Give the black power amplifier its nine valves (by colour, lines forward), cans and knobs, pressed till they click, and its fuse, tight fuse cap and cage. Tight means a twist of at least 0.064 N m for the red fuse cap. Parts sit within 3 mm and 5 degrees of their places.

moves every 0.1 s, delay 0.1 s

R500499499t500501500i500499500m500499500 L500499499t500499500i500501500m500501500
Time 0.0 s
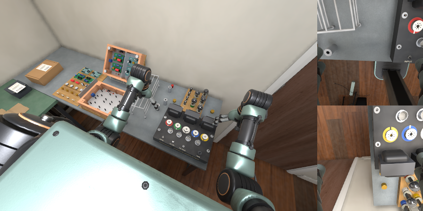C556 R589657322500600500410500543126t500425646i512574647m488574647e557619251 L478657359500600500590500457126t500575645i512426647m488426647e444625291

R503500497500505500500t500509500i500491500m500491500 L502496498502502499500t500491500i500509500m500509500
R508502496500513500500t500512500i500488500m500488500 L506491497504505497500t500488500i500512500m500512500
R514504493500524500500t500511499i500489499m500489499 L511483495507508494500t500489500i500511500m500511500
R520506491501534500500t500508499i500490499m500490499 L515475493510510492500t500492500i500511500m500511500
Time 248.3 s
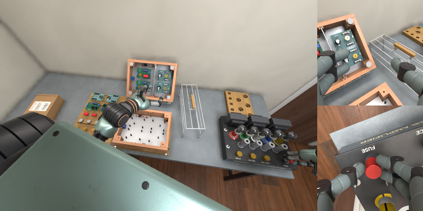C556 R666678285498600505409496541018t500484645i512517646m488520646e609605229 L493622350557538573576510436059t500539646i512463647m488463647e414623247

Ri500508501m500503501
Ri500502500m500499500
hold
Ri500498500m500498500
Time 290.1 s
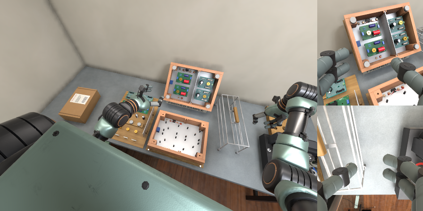C556 R625649326500600500597500476036t500473645i512526646m488526646e588606256 L493622350557538573576510436059t500539646i512463647m488463647e414623246

R463491538500495500500
R470492531500496500500
R479494521
R487495513501499500500
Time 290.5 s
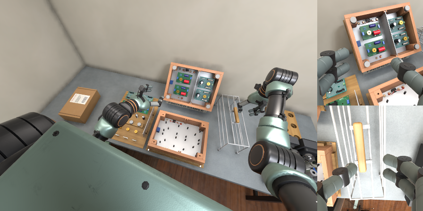C556 R611646341500600500598500482036t500473645i512526646m488526646e579600268 L493622350557538573576510436059t500539646i512463647m488463647e414623246

R493496506
R498498501500499500500
hold
hold
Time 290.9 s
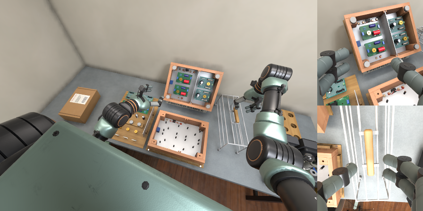C556 R608645344500600500599500483036t500473645i512526646m488526646e577597271 L493622350557538573576510436059t500539646i512463647m488463647e414623246

R499505499
R498513498501500500500
R498521498
R499526498
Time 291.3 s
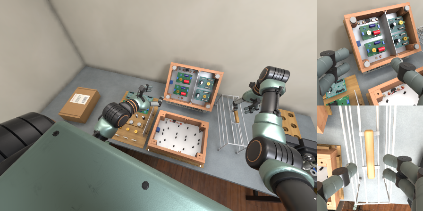C556 R608649343500600500599500483036t500473645i512526646m488526646e577598270 L493622350557538573576510436059t500539646i512463647m488463647e414623246

R500525499
R500520499t500503500i500496500m500496500
R500513499t500504500
R499507499t500504500i500496500m500496500
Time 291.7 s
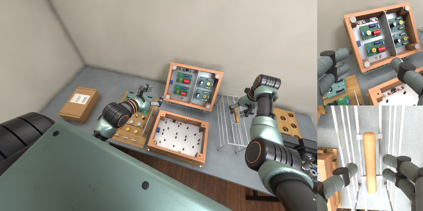C556 R607659344500600500599500483033t500474645i512525646m488524646e576599270 L493622350557538573576510436059t500539646i512463647m488463647e414623246

Rt500504500i500496500m500496500
Rt500504500i500496500m500496500
R500499498t500504500i500496500m500496500
Rt500504500i500496500m500496500
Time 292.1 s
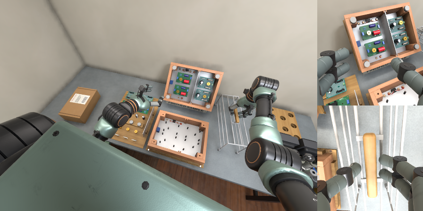C556 R607660344500600500599500483023t500479645i512520646m488520646e576599270 L493622350557538573576510436059t500539646i512463647m488463647e414623246

Rt500504500i500496500m500496500
Rt500504500i500496500m500496500
Rt500504500i500496500m500496500
Rt500504500i500496500m500501500
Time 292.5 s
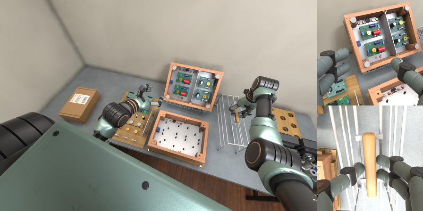C556 R608660343500600500599500483015t500484645i512516646m488516646e576599270 L493622350557538573576510436059t500539646i512463647m488463647e414623246

Rt500506498i500495498m500495498
Rt500521490i500484493m500483493
Rt500533479i500473486m500472486
Rt500536474i500470483m500470483
Rt500536475i500469484m500469484
R500498499
R501493499
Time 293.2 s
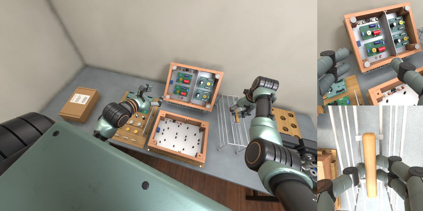C556 R607661343500600500599500483009t500487644i512514646m488513646e576599270 L493622350557538573576510436059t500539646i512463647m488463647e414623246

R502484498500500500500
R507472496499499500500
R515462493498498500500
R523455489497497500500
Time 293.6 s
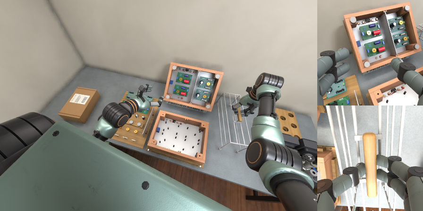C556 R609654342500600499599500484009t500488644i512514646m488514646e577599269 L493622350557538573576510436059t500539646i512463647m488463647e413623245

R530455485496496500500
R534458483495495501500
R536463483494494501500
R538464482494492500500
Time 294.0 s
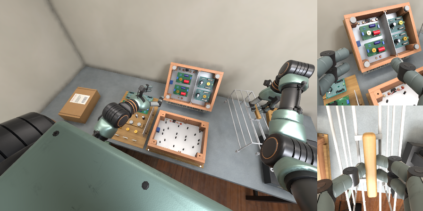C556 R622638337500600493600500490009t500488644i512514646m488514646e584592271 L493622350557538573576510436059t500539646i512463647m488463647e413623246

R538466480495490500500t500535476i500469482m500469482
R539469478495488501500
R540473477496485502500
R542477475498481502500
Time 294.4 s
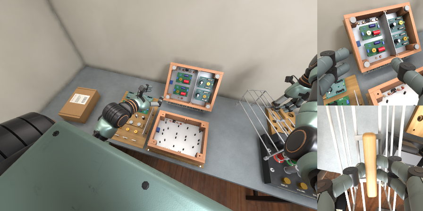C556 R638626329500599485600501506009t500488644i512514646m488514646e594582271 L493622350557538573576510436059t500539646i512463647m488463647e413622246

R542481472500479501500
R539485471501478502500
R536488470502477502500
R534490470502477502500
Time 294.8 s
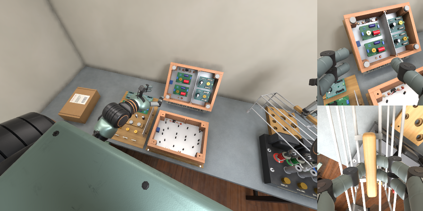C556 R656619318501599486594504535009t500488644i512514646m488514646e603576267 L493622350557538573576510436059t500539646i512463647m488463647e413622246

R532491469502477502500
R530492468503477502500
R528494466503477502500
R526496464503477501500
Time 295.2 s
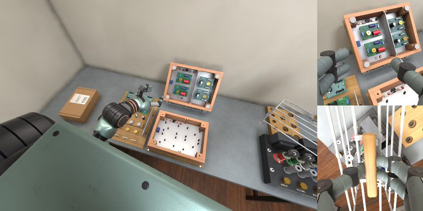C556 R669617306502600491577504563009t500488644i512514646m488514646e611576258 L493622350557538573576510436059t500539646i512463647m488463647e413622246

R525497462503477501500
R523500459504477501500
R522503456504478502500
R519507458504480501500
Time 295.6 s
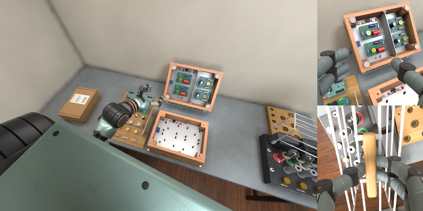C556 R680618291502600497552502585009t500488644i512514646m488514646e618579245 L493622350557538573576510436059t500539646i512463647m488463647e413622246

R515509463503483501500
R509510471503487500500
R504510481502492500500
R501506490501496500500
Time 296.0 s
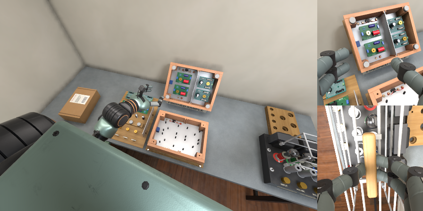C556 R687624277501600502532498595009t500488644i512514646m488514646e623583232 L493622350557538573576510436059t500539646i512463647m488463647e413623246

hold
hold
hold
hold
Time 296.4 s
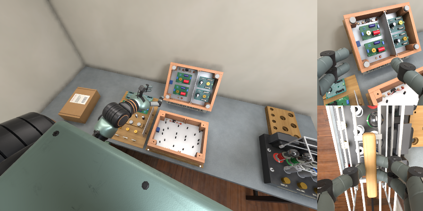C556 R687625276501600502530498595009t500488644i512514646m488514646e623583229 L493622350557538573576510436059t500539646i512463647m488463647e413623246

hold
hold
R496495499
hold
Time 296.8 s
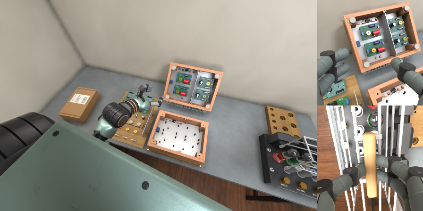C556 R687625276501600502530498595009t500488644i512514646m488514646e623583229 L493622350557538573576510436059t500539646i512463647m488463647e413623246

hold
R497496499t500534477
hold
hold
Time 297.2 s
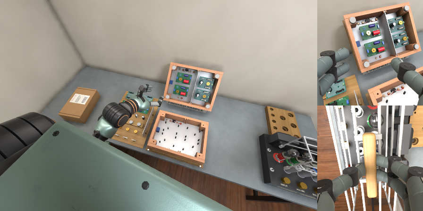C556 R687625276501600502530498595009t500487644i512514646m488514646e623584229 L493622350557538573576510436059t500539646i512463647m488463647e413623246

R497497499502500499500
R496499499504500498500
R495507498503500498500
R496516498
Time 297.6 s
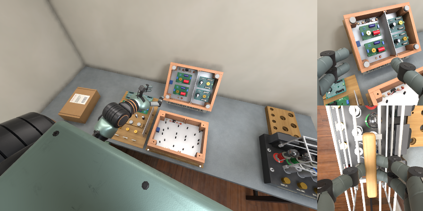C556 R686626276502600505530494595009t500487644i512514646m488514646e623585226 L493622350557538573576510436059t500539646i512463647m488463647e413623246

R497522499
R498523500
R498520500
R498514500
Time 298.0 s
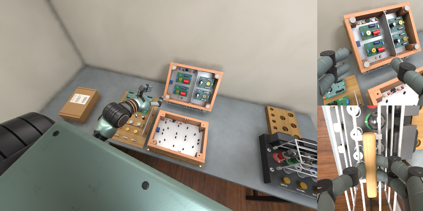C556 R686636276503600505530494595009t500487644i512514646m488514646e622589224 L493622350557538573576510436059t500539646i512463647m488463647e413623246

R498509499
R497506498
R498506499
R498506499
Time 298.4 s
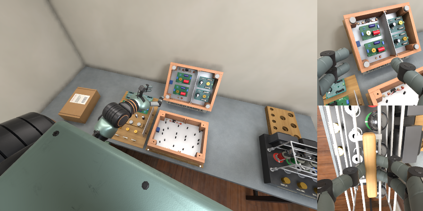C556 R686642276503600506530494595009t500487644i512514646m488514646e621590225 L493622350557538573576510436059t500539646i512463647m488463647e413623246

R498506500
R497506500
R498502500
R497499499
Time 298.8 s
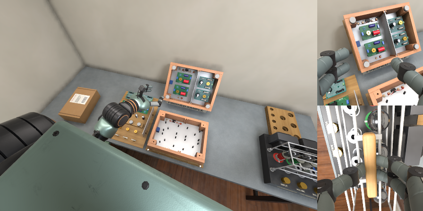C556 R686645276503600506530494595009t500487644i512514646m488514646e620591225 L493622350557538573576510436059t500539646i512463647m488463647e413623246

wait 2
R497500499t500522489i500480491m500480491
R497499499t500504499i500496499m500496499
Rt500499500i500501500m500501500
R497499499t500498500i500502500m500502500
Rt500497499i500503499m500503499
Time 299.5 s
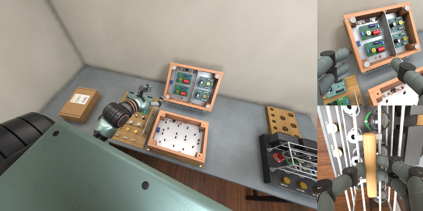C556 R687645276503600506530494595012t500486645i512515647m488515647e620591225 L493622350557538573576510436059t500539646i512463647m488463647e413623246

Rt500494500i500506500m500506500
Rt500490501i500509500m500509500
R499496499i500507500m500507500
R499489500498500501500
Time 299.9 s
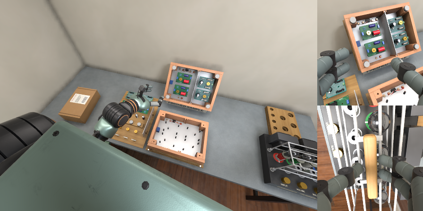C556 R686645276503600506530494595024t500480645i512521647m488521647e620591225 L493622350557538573576510436059t500539646i512463647m488463647e413623246

R499480500496500502500
R496472501496499502500t500499500
R493465501t500495500i500504500m500504500
R487456502501499500500t500487500i500512500m500512500
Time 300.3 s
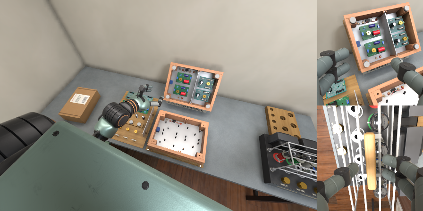C556 R686639276500600502530498595033t500475645i512525646m488525646e621588228 L493622350557538573576510436059t500539646i512463647m488463647e413623246

R482451503504500499500t500487500i500512500m500512500
R482454503507500497500
R484462502509499497500
R488475500509499498500
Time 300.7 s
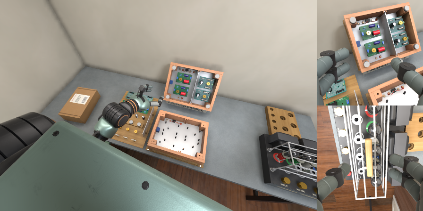C556 R680620278503600506529493595057t500462645i512536646m488536646e623587222 L493622350557538573576510436059t500539646i512463647m488463647e413623246

R492484500508500498500
R496492500
R498496500
hold
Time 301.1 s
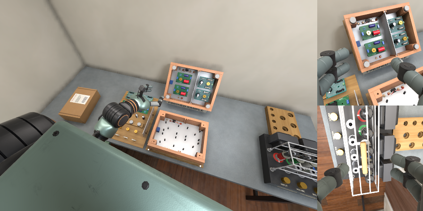C556 R677613278506598516528483594059t500461645i512537646m488537646e625586214 L493622350557538573576510436059t500539646i512463647m488463647e414623247

hold
hold
hold
R499499499
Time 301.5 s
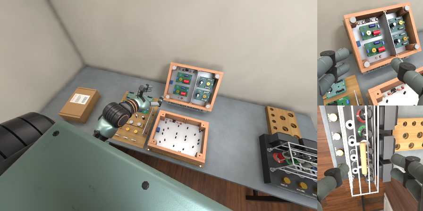C556 R677613278506598517528483594060t500461645i512537646m488537646e625586214 L493622350557538573576510436059t500539646i512463647m488463647e414623246

hold
hold
hold
hold
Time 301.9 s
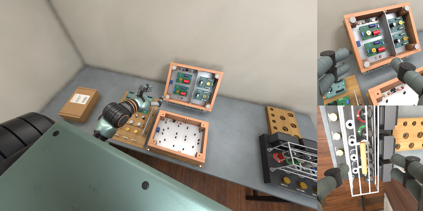C556 R677613278506598517528483594060t500461645i512537646m488537646e625586214 L493622350557538573576510436059t500539646i512463647m488463647e413623246

hold
hold
R499499499
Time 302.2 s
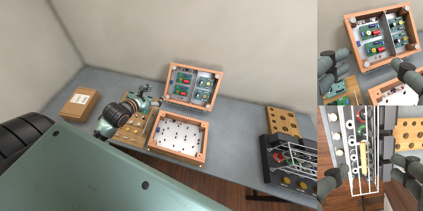C556 R677613278506598517528483594060t500461645i512537646m488537646e625586214 L493622350557538573576510436059t500539646i512463647m488463647e413623246

done
